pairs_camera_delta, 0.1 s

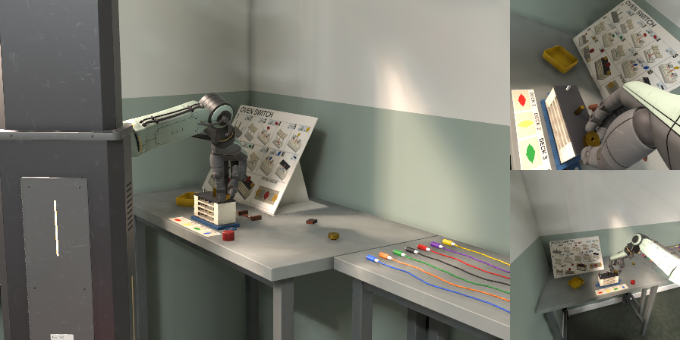R -78 60 2105, 0 98 19, 29 -18 94, 20, tips 20 37 149, 31 76 150, 8 76 150, -13 49 72. Base. Camera 545, 0 -98 -19

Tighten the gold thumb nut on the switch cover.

position x=-1 y=+0 z=+1 rotation rx=+0.1 ry=+13.8 rz=+2.6 grip=-15 thumb thumb_x=+2 thumb_y=+7 thumb_z=-2 index index_x=+0 index_y=-1 index_z=+0 middle middle_x=+0 middle_y=-3 middle_z=-1 ring ring_x=+0 ring_y=+0 ring_z=+0 | base forward=+0 left=+0 turn_left=+0.0
